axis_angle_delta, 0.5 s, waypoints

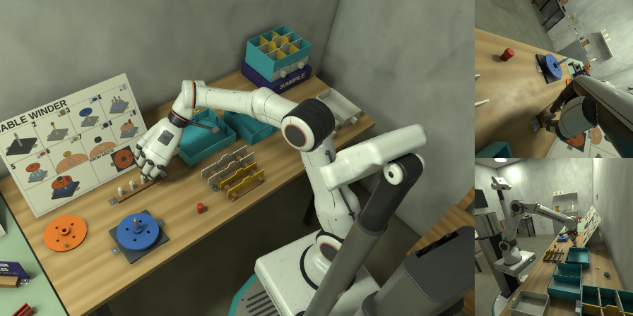R 562 357 822, 24 26 -94, -63 78 6, 7, tips 21 46 177, 22 86 178, 9 62 106, -14 57 94, -30 55 85. Base. Camera -264 582 1913, 54 -35 -77, -47 -88 7

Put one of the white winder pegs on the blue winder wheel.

position: 0.0 0.0 0.0; gripper: 0.0; thumb: 0.1 0.9 -0.2; index: 0.1 -0.8 -0.2; middle: 0.0 0.0 -0.2; ring: 0.0 0.0 -0.1; little: 0.1 0.0 -0.1
base: 0.0 0.0 0.0
